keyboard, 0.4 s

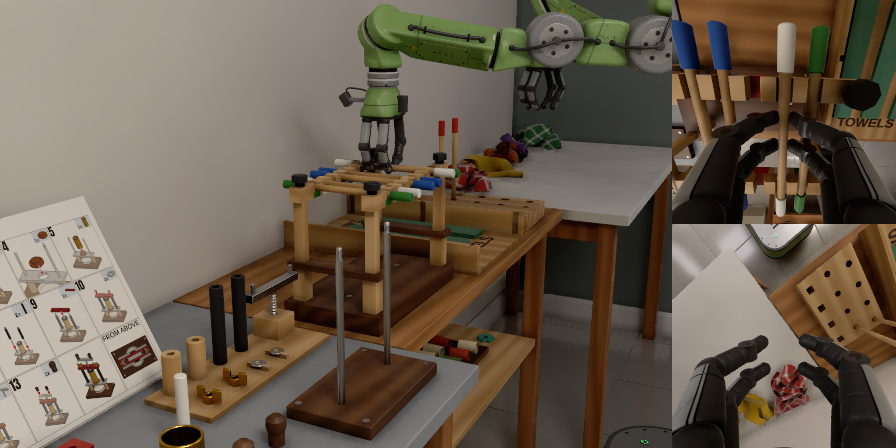R 537 263 2132, -3 100 -2, -90 -3 -44, 33, tips 18 -25 146, 18 25 147, -18 24 146, -18 -25 147. L 85 299 1526, -1 100 1, 49 0 87, 6, tips 18 11 146, 18 -12 146, -18 -12 146, -18 10 146. Base. Camera 1301, 0 26 96, 100 2 0

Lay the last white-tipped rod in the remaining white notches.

R> x1 L> f2 x6 thumb 0 3 2 index 0 -5 3 middle 0 -5 3 ring 0 4 3
